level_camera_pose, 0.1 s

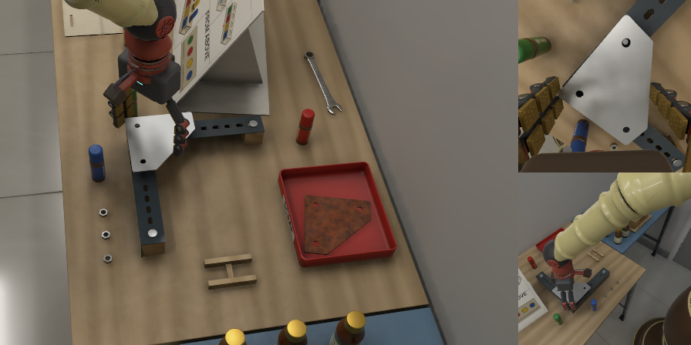R -81 1009 826, 0 100 1, 84 0 -55, 108. Camera 1079, 9 80 60, 99 -11 0
R480752457500600501584500445108

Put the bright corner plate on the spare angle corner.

R479753457500600500583500444099
